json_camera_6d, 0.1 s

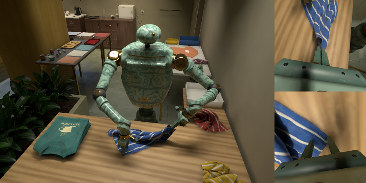R -79 386 1249, 0 86 51, -32 48 -82, 46. L 244 238 1271, -57 69 44, 16 -43 89, 2. Base. Camera 1801, 0 -86 -51
{"right": {"position": [-0.079, 0.386, 1.249], "rotation": [0.948, 0.161, -0.276, -0.320, 0.480, -0.817], "gripper": 0.046}, "left": {"position": [0.244, 0.238, 1.271], "rotation": [-0.803, -0.581, -0.132, 0.163, -0.428, 0.889], "gripper": 0.002}, "base": [0.000, 0.000, 0.000]}

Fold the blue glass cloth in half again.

{"right": {"position": [-0.079, 0.398, 1.256], "rotation": [0.947, 0.160, -0.277, -0.320, 0.479, -0.817], "gripper": 0.046}, "left": {"position": [0.244, 0.238, 1.271], "rotation": [-0.802, -0.583, -0.132, 0.164, -0.427, 0.889], "gripper": 0.000}, "base": [0.000, 0.000, 0.000]}
